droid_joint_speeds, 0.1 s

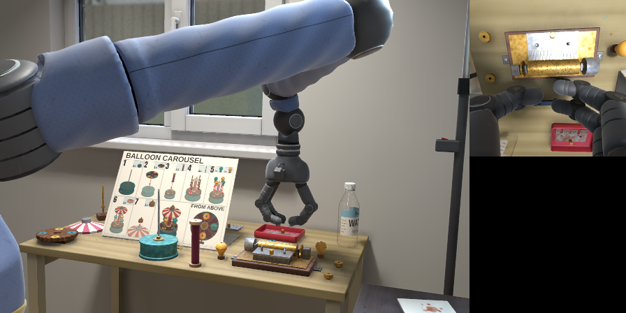R joints 114 41 -122 92 -74 17 48, 834 -351 93, 0 -1 -100, 0 100 -1, 12, tips 0 -18 158, 15 17 160, -15 17 160. Torso joints 454. Camera -418 -803 446, 89 43 -14, 43 -90 2

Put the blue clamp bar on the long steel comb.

[-0.12, -0.02, 0.13, -0.28, 0.03, 0.04, 1.22, 0.92, 0.000, 0.000, 0.000, 0.000, 0.000, 0.000, 0.000, 0.000, 0.000, 0.000]
